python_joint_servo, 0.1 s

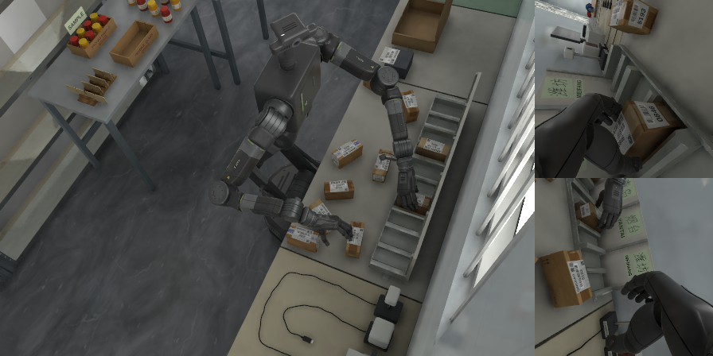R joints -36 52 43 122 -110 48 133, 372 -478 191, 48 -31 -82, 75 63 20, 69, tips 15 4 124, 21 88 126, 4 88 126, -13 89 122, -27 90 109. L joints 70 0 -92 58 -114 30 142, 573 -158 80, 56 -2 -83, 4 100 0, 68, tips 15 -4 125, 21 -87 125, 4 -87 125, -13 -88 121, -27 -93 108. Torso joints 368. Base. Camera 626 -1152 1888, -31 41 -86, 90 42 -12
right.servo_j([-0.626, 0.914, 0.751, 2.123, -1.914, 0.835, 2.329])
right.gripper.move(0.069)
right.move_thumb(0.015, 0.004, 0.124)
right.move_index(0.021, 0.088, 0.126)
right.move_middle(0.004, 0.088, 0.126)
right.move_ring(-0.013, 0.089, 0.122)
right.move_little(-0.027, 0.090, 0.109)
left.servo_j([1.230, -0.008, -1.604, 1.018, -1.989, 0.527, 2.478])
left.gripper.move(0.068)
left.move_thumb(0.015, -0.004, 0.125)
left.move_index(0.021, -0.087, 0.125)
left.move_middle(0.004, -0.087, 0.125)
left.move_ring(-0.013, -0.088, 0.121)
left.move_little(-0.027, -0.093, 0.108)
torso.move(0.368)
base.move(0.000, 0.000, 0.000)

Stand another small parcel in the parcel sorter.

right.move_thumb(0.015, 0.005, 0.125)
right.move_ring(-0.013, 0.090, 0.122)
right.move_little(-0.028, 0.091, 0.109)
left.servo_j([1.305, 0.051, -1.608, 1.195, -2.065, 0.605, 2.646])
left.gripper.move(0.067)
left.move_thumb(0.015, -0.006, 0.124)
left.move_ring(-0.013, -0.087, 0.121)
left.move_little(-0.027, -0.091, 0.109)
